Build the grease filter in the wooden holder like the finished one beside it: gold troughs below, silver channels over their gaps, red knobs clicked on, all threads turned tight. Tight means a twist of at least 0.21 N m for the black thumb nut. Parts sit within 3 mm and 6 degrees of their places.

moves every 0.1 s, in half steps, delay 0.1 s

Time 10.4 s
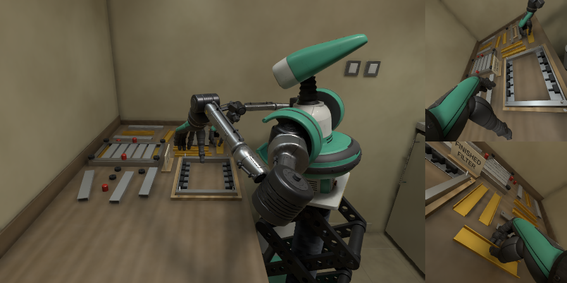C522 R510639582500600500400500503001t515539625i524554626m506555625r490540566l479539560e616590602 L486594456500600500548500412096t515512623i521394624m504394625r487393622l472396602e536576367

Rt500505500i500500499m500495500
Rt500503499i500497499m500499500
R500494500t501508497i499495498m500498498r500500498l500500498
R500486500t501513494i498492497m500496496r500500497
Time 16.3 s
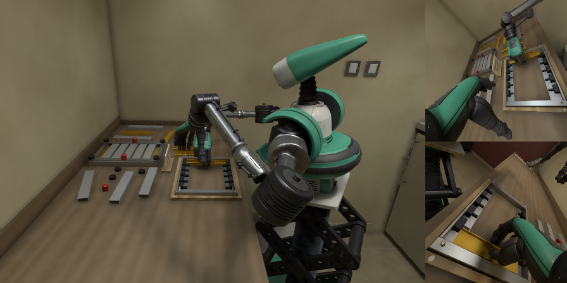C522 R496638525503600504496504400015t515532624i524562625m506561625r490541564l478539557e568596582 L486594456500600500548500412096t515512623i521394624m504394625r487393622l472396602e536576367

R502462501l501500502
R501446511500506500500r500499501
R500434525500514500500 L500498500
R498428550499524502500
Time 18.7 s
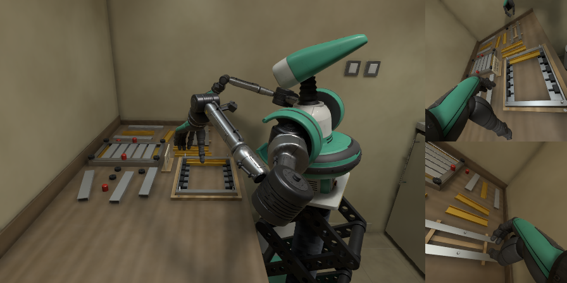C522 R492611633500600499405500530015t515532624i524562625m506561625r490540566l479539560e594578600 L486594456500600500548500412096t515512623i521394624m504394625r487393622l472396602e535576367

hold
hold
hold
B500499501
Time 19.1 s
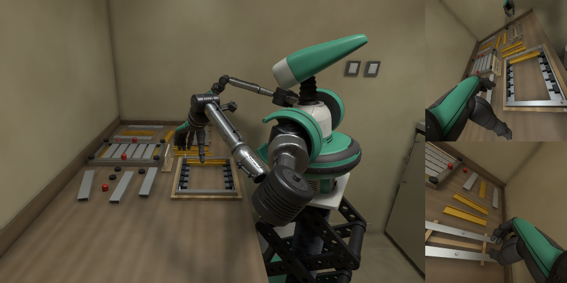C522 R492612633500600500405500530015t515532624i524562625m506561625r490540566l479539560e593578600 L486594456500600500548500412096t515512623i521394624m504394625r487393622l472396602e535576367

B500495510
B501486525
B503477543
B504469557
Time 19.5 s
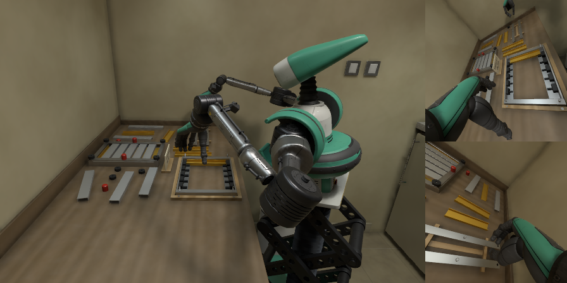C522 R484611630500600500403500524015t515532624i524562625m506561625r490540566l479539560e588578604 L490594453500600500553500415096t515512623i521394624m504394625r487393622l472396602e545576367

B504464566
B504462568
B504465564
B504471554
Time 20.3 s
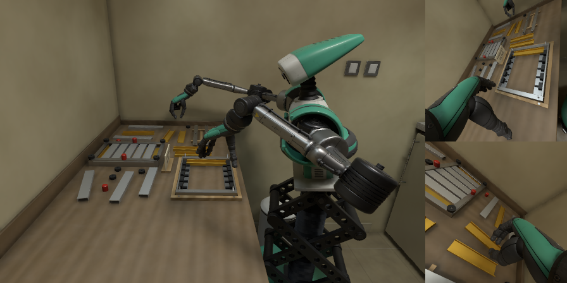C522 R455612615500600500400500498015t515532624i524562625m506561625r490540566l479539560e562578616 L507594446500600500574500432096t515512623i521394624m504394625r487393622l472396602e583576377

hold
hold
hold
R501516504
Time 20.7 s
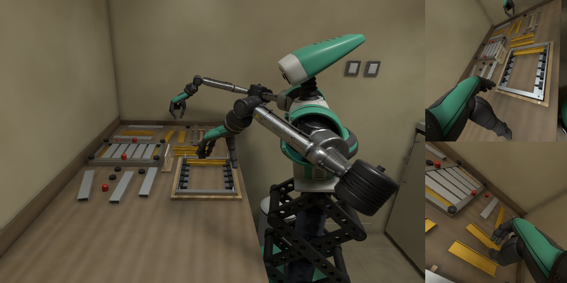C522 R455612615500600500400500498015t515532624i524562625m506561625r490540566l479539560e562578616 L507594446500600500574500432096t515512623i521394624m504394625r487393622l472396602e583576377

R503534503
R503554503
R502564505
R502556505
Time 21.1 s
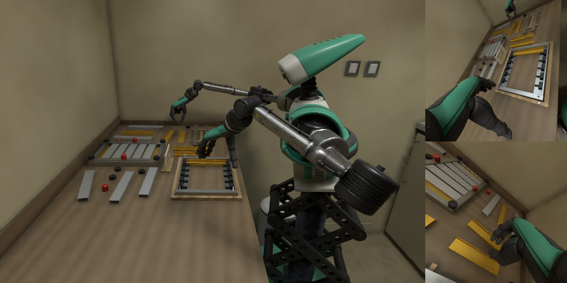C522 R456621615500600500400500498015t515532624i524562625m506561625r490540566l479539560e563582617 L507594445500600500573500432096t515512623i521394624m504394625r487393622l472396602e583576377

R501538503
R500518500
hold
hold
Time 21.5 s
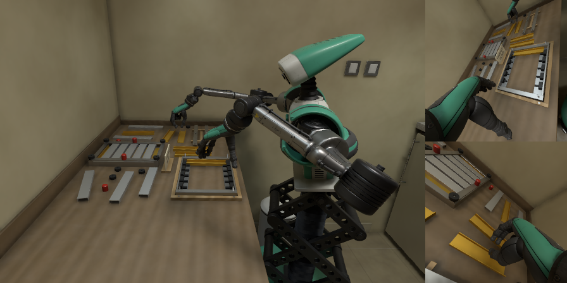C522 R456627616500600500400500498015t515532624i524562625m506561625r490540566l479539560e564585617 L507594446500600500573500432096t515512623i521394624m504394625r487393622l472396602e583576377

R500500500
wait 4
R501498498
hold
hold
hold
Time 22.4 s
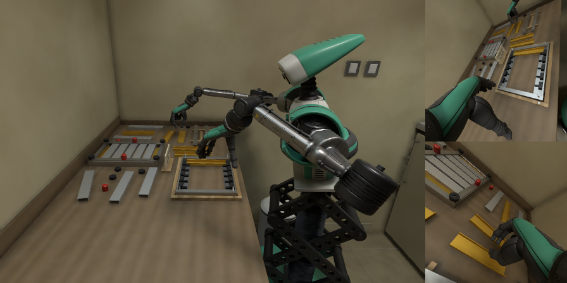C522 R456627616500600500400500498015t515532624i524562625m506561625r490540566l479539560e564585617 L507594446500600500573500432096t515512623i521394624m504394625r487393622l472396602e583576377

R501508498
R501520498
R501534498
R501542498
R501546498
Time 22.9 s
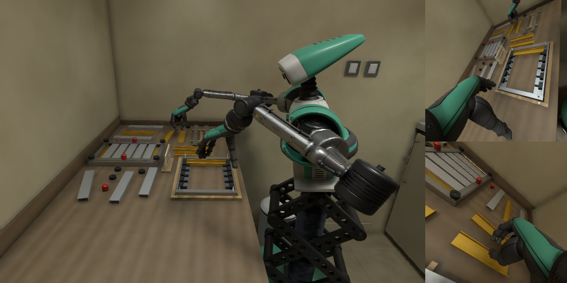C522 R456632615500600500400500498015t515532624i524562625m506561625r490540566l479539560e564587617 L507594446500600500573500432096t515512623i521394624m504394625r487393622l472396602e583576377

R501540498
R500526500
R500512500
R500506500
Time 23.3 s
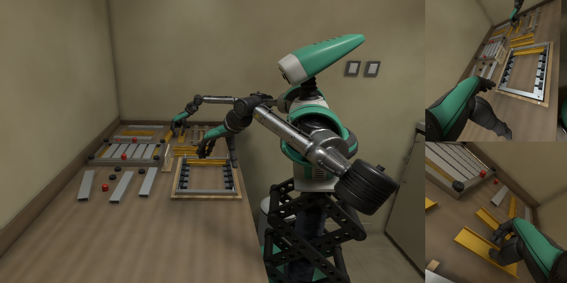C522 R456639615500600500400500498015t515532624i524562625m506561625r490540566l479539560e564589616 L507594446500600500573500432096t515512623i521394624m504394625r487393622l472396602e583576377

R502504501
R502504501
hold
hold
R500500500t500504500i500495500m500496500
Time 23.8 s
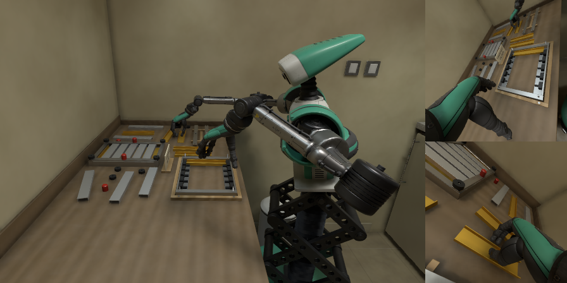C522 R456639615500600500400500498014t515532624i524562625m506561625r490540566l479539560e564590616 L507594445500600500573500432096t515512623i521394624m504394625r487393622l472396602e583576377

R500498500
Rt500504500i500495500m500496500e499492502
Rt500504500i500494500m500496500
Rt500504500i500495500m500496500
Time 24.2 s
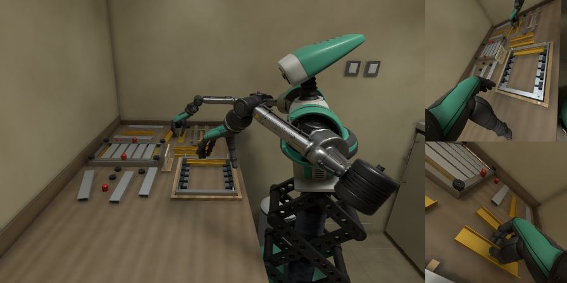C522 R456639615500600500400500498005t515536624i524556626m506557625r490540566l479539560e564589617 L507594446500600500573500432096t515512623i521394624m504394625r487393622l472396602e583576377

R500498500t500504500i500494500m500496500
Rt500504500m500496500
Rt500502499i499498499m500500499
R500494500t501508497i499496498m500498498r500501498l500500498
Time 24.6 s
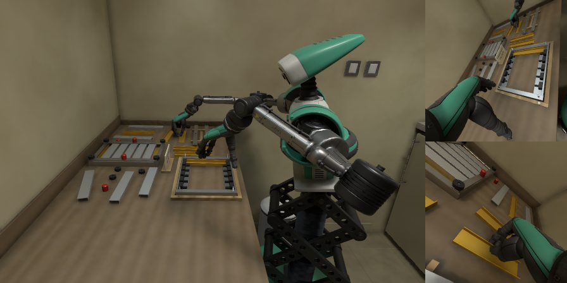C522 R456639615500600500400500498000t515538625i524552626m506554625r490540566l479539560e564589617 L507594446500600500573500432096t515512623i521394624m504394625r487393622l472396602e583576377

R500486500t502513495i498494497m500496497r500500497
R500468500t502514495i498493497m500495498l501500497
R503452497500498500500r500500497
R508434484500492500500r500500497l501501497
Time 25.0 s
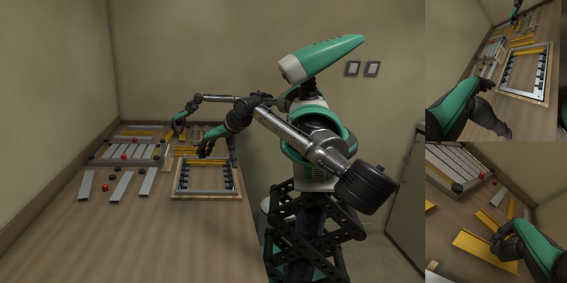C522 R456633615500600500400500497000t515540624i523552625m506553625r490540563l479539557e565587617 L507594446500600500573500432096t515512623i521394624m504394625r487393622l472396602e583576377

R513422469500486500500m499494497
R523416445500476500500r500500497l500500498
R532420424500466500500l500500498
R538430407501458498500e508478507
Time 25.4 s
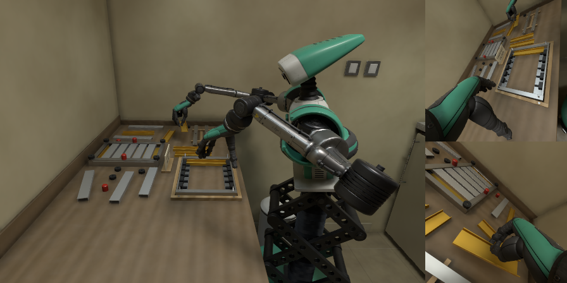C522 R460617605499600500402499482000t515540624i523552625m506553624r490540560l479540554e567582619 L507594446500600500573500432096t515512623i521394624m504394625r487393622l472396602e583576377

R542444396501454498500m500495498r500501497l500501498e505482504
R547464387499450497500e502492501
R549482382498446499500e498500499
R551494378498444499500r500501499l500501499
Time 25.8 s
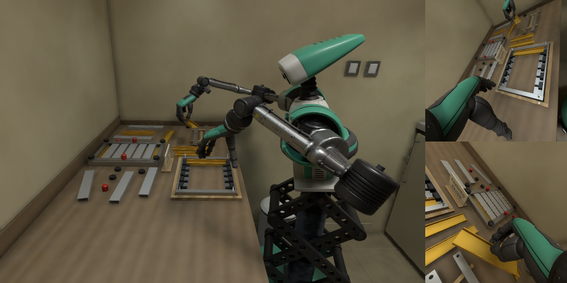C522 R469609582500600500414500449000t515540624i523552625m506553625r490541557l479540552e567580619 L507594446500600500573500432096t515512623i521394624m504394625r487393622l472396602e583576377

R551500376500444500500
R552498374500444500500
R552500374499444497500r500501499l500501499
R551502376499444497500
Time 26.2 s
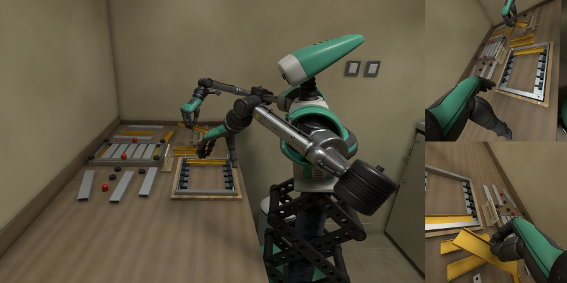C522 R481609553500600500444500417000t515540624i523552625m506553625r490542556l478542551e563582616 L507594446500600500574500432096t515512623i521394624m504394625r487393622l472396602e583576377

R551506378498446499500e459510465
R549520382498448499500e462512464
R547536389500450500500e461518459
R542556396500454500500e462528457
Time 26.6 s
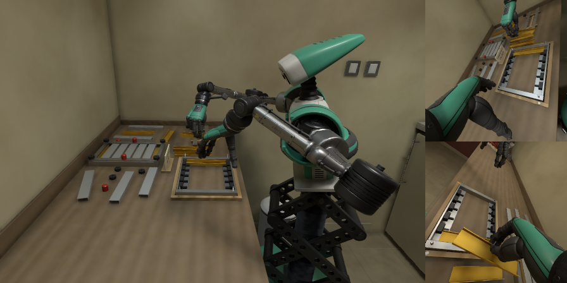C522 R489613532500600500474500403000t515540624i523552625m506553625r490542556l478542551e554585609 L507594446500600500573500432096t515512623i521394624m504394625r487393622l472396602e583576377

R538568407498458499500
R530568426498468499500
R523558445498476499500
R513540469500486500500
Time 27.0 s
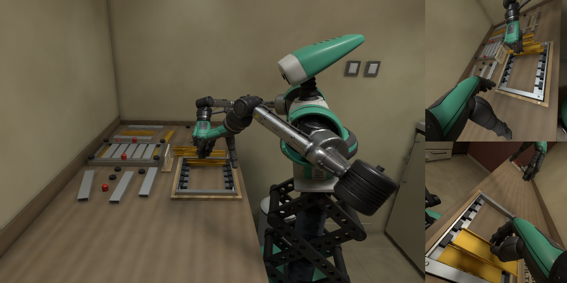C522 R496626516500600500499500400000t515540624i523552625m506553625r490542556l478542551e549592601 L507594445500600500573500432096t515512623i521394624m504394625r487393622l472396602e583576377

R507526486500494500500
R501510496
R501506498
R500500500
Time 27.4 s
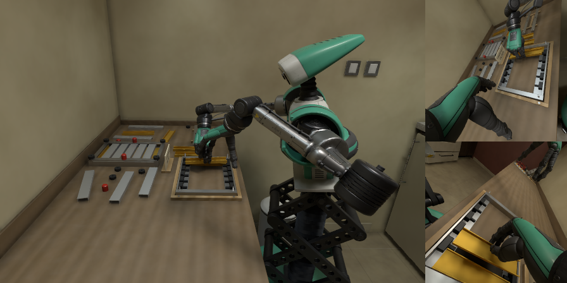C522 R497630514500600500501500400000t515540624i523552625m506553625r490542556l478542551e548594599 L507594446500600500573500432096t515512623i521394624m504394625r487393622l472396602e583576377

hold
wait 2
R500504500501502503500
R503510499503504503500
R503518497505506504500
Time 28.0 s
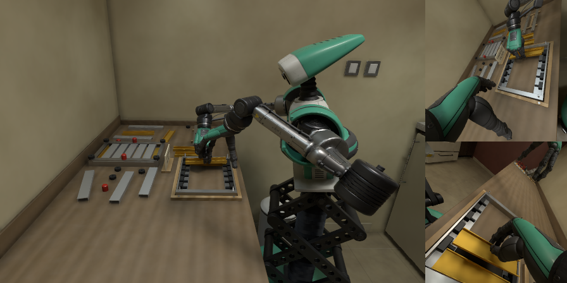C522 R497631514499600501500501400000t515540624i523552625m506553625r490542556l478542551e549594600 L507594446500600500573500432096t515512623i521394624m504394625r487393622l472396602e583576377

R503524497505506504500
R503528499503504503500
R501526498
R500520500
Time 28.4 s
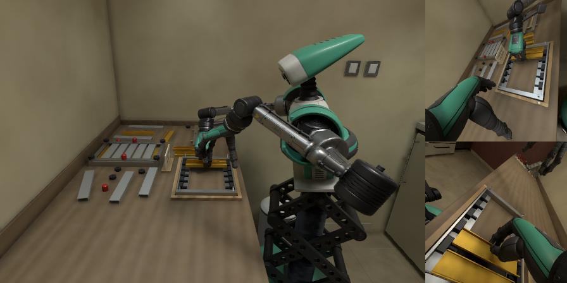C522 R497636514497600503497503400000t515540624i523552625m506553625r490542556l478542551e549596600 L507594446500600500573500432096t515512623i521394624m504394625r487393622l472396602e583576377

R500514500
hold
R500502500
hold
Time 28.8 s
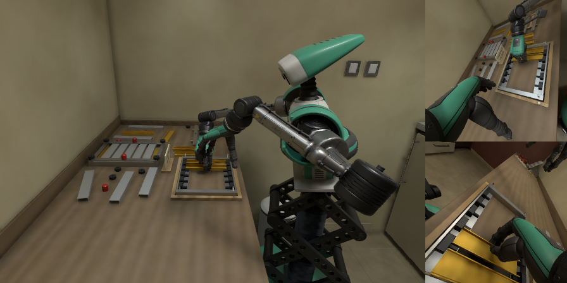C522 R497638514497600503497503400000t515540624i523552625m506553625r490542556l478542551e549596600 L507594446500600500573500432096t515512623i521394624m504394625r487393622l472396602e583576377

hold
Rt500507498i500497499m500498499
Rt500500501i500499500m500499500
Rt500499500i500501500m500501500
Rt500499500i499502500m500502500
Rt500498499i500503500m500503500
Rt500497499i500503500m500503500
Rt500493500i500508500m500506500r500500503l500498503
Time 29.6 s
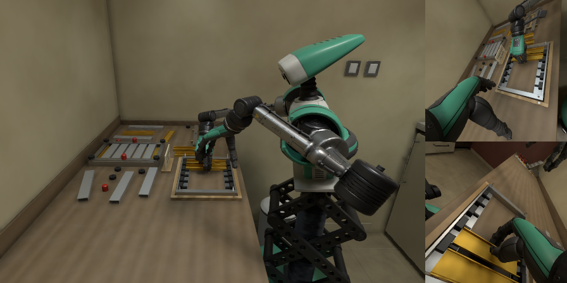C522 R497638514497600503497503400004t514537624i523555626m506556625r490542556l478542551e549596600 L507594446500600500573500432096t515512623i521394624m504394625r487393622l472396602e583576377

Rt500495500r500499504l500499503
Ri500505500r500497505l501498506
Rm500502500r500499506l500499504
Rl500500503
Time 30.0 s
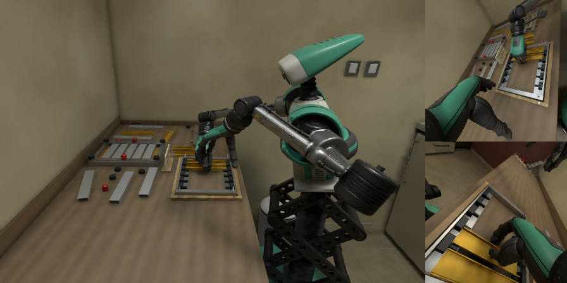C522 R497638514497600503497503400014t514532624i523562626m506561625r490540562l478540556e549597600 L507594446500600500573500432096t515512623i521394624m504394625r487393622l472396602e583576377

Rr500501503l500500502
R502496501r500500502
R502492501r500500502l501499502
R500478500e496482501
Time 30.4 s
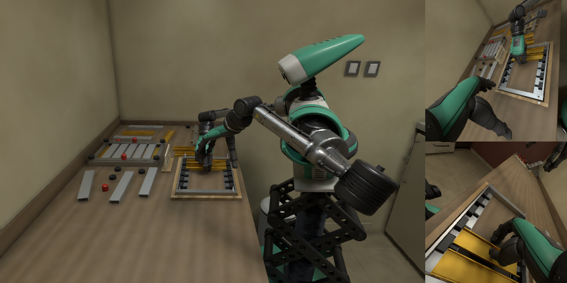C522 R497638514497600503497503400015t515532624i523561626m506562625r490540565l478540558e549596600 L507594446500600500573500432096t515512623i521394624m504394625r487393622l472396602e583576377

R500460500
R496446511l500500501
R490440530
R476442557
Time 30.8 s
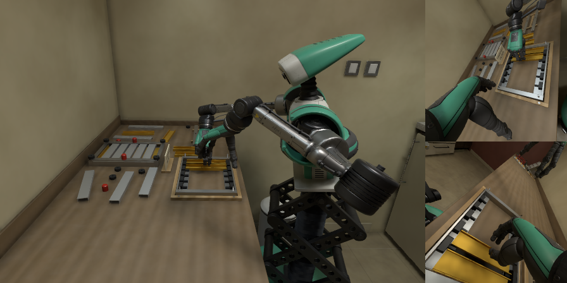C522 R496628516497600503497503400015t515532624i523561626m506562625r490541566l479539559e549591601 L507594445500600500573500432096t515512623i521394624m504394625r487393622l472396602e583576377

R464452585499498497500
R455470607
R451484618497496497500
R449496622e513490517
